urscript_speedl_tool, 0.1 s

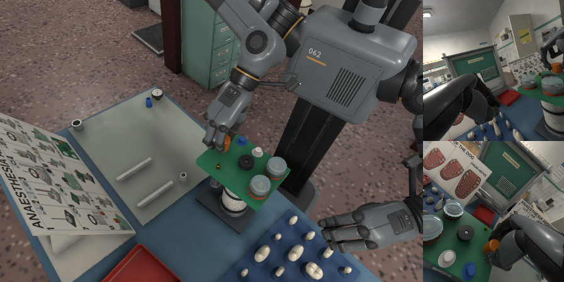R 66 481 396, 1 100 0, -68 1 -73, 23, tips 17 27 123, 25 65 125, 6 68 125, -13 41 58. L 261 488 200, -55 82 15, 77 44 46, 0, tips 15 -38 123, 24 -49 124, 6 -50 124, -13 -51 121. Base. Camera 723, 6 77 63, 100 -7 0

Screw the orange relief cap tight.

speedl(in_tool([0.003, 0.005, 0.001, 0.00, 0.02, 2.04]), a=5) # right
rq_move(232) # right
set_thumb([0.000, 0.000, 0.000]) # right
set_index([0.000, 0.000, 0.000]) # right
set_middle([0.000, 0.000, 0.000]) # right
set_ring([0.000, 0.000, 0.000]) # right
speedl(in_tool([0.000, 0.000, 0.000, 0.00, 0.00, 0.00]), a=5) # left
rq_move(255) # left
set_thumb([0.000, 0.000, 0.000]) # left
set_index([0.000, 0.000, 0.000]) # left
set_middle([0.000, 0.000, 0.000]) # left
set_ring([0.000, 0.000, 0.000]) # left
set_base([0.000, 0.000, 0.00])
